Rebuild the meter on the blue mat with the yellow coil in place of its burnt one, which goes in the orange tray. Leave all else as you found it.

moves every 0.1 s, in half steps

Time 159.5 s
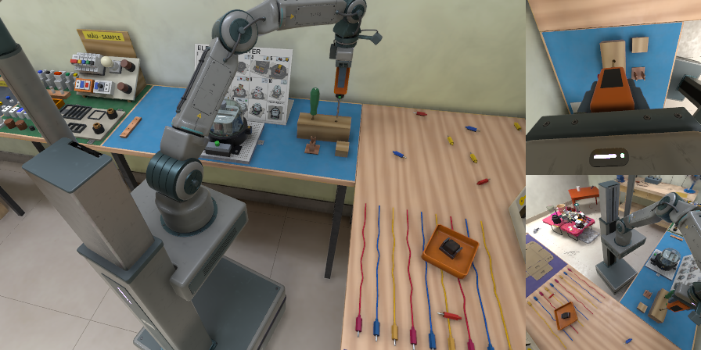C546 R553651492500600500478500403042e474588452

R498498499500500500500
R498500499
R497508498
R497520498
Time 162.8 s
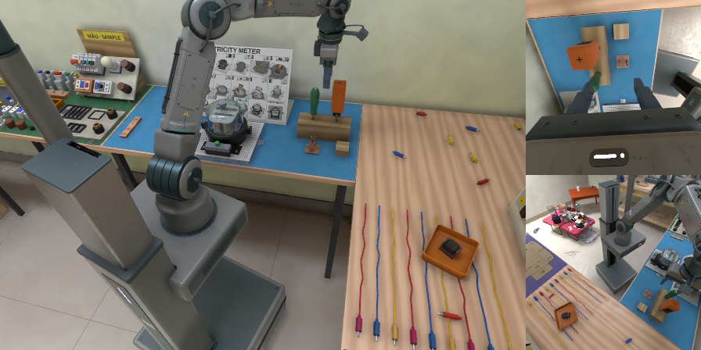C546 R538642480501600500478500403065e459573443

R487496491
hold
hold
hold
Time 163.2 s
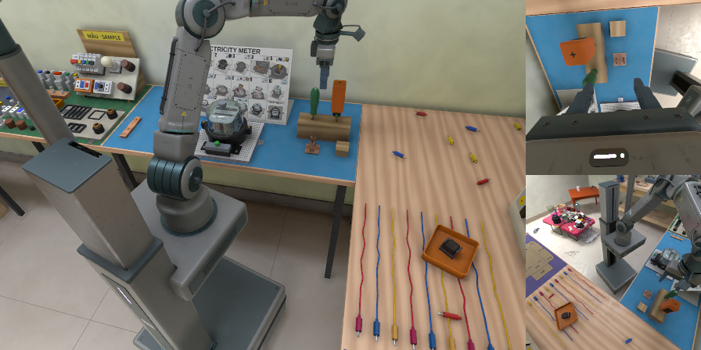C546 R537642479500600500478500403065e457572442

hold
hold
hold
hold
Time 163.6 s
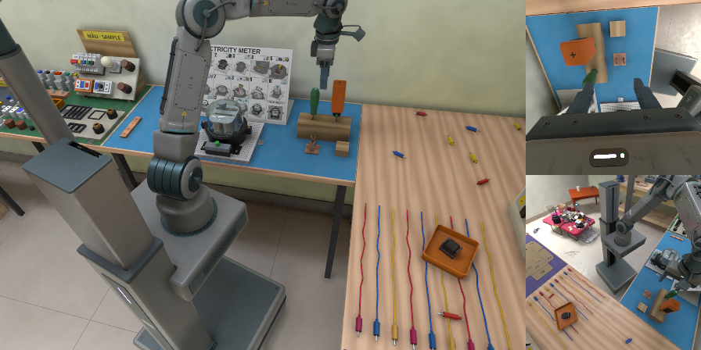C546 R537642479500600499478500403065e457573442

hold
hold
hold
hold
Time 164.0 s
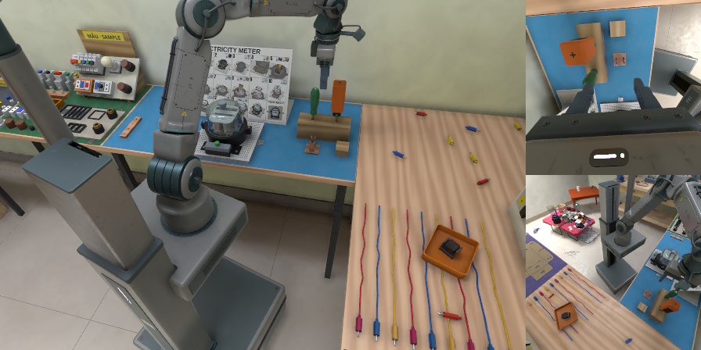C546 R537642479500600499478500403065e457573442

done
